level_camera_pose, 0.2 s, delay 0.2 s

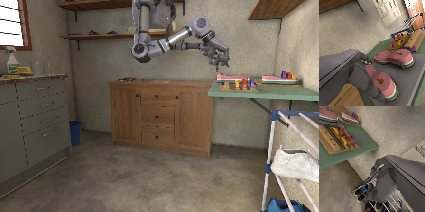R 294 33 1061, 0 100 0, 100 0 6, 12, tips 15 27 108, 23 65 110, 5 44 74, -11 40 66, -27 38 59. L 510 72 1716, 19 94 -29, -65 34 68, 64, tips 15 7 125, 26 -102 126, 5 -44 74, -11 -40 67, -27 -38 60. Base. Camera 1049, 0 22 98, 100 0 0
R573508515500600500600500506012t500500500i500500500m500500500r500500500l500500500 L628518679519594471435534568064t500500500i500500500m500500500r500500500l500500500 B500500500

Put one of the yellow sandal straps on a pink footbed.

L628518678518594472436533570071t500503499i500499500
